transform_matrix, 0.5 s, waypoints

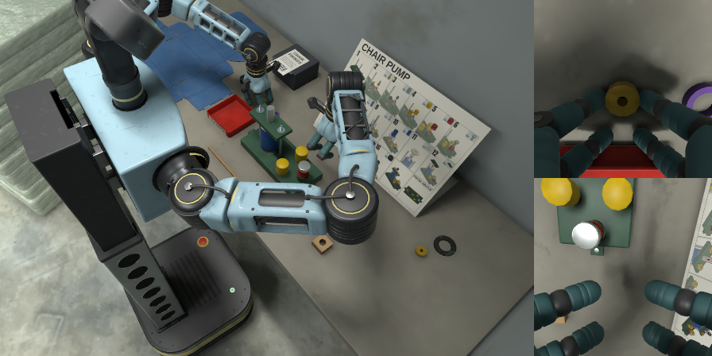R 453 -180 160, 0 0 -100, 99 16 0, 29, tips 19 -22 109, 19 23 109, -19 23 109, -19 -22 109. L 457 181 17, 1 0 -100, 11 -99 0, 24, tips 18 20 131, 19 -21 131, -19 -16 131, -19 17 131. Base. Camera -36 -631 999, 30 46 -83, 84 -54 0
right matrix: -0.164 0.986 -0.003 0.453 0.986 0.164 0.002 -0.180 0.003 -0.002 -1.000 0.160; gripper: 0.029; thumb: 0.019 -0.022 0.109; index: 0.019 0.023 0.109; middle: -0.019 0.023 0.109; ring: -0.019 -0.022 0.109
left matrix: 0.993 0.114 0.005 0.457 0.114 -0.994 0.001 0.181 0.005 0.000 -1.000 0.017; gripper: 0.024; thumb: 0.018 0.020 0.131; index: 0.019 -0.021 0.131; middle: -0.019 -0.016 0.131; ring: -0.019 0.017 0.131
base: 0.000 0.000 0.000

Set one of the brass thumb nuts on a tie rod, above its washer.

right matrix: -0.163 0.987 0.000 0.453 0.987 0.163 -0.005 -0.180 -0.005 -0.001 -1.000 0.160; gripper: 0.030; ring: -0.019 -0.023 0.109
left matrix: 0.994 0.105 -0.004 0.458 0.105 -0.994 -0.002 0.181 -0.004 0.002 -1.000 0.017; gripper: 0.026; thumb: 0.019 0.021 0.131; middle: -0.019 -0.007 0.131; ring: -0.019 0.015 0.131
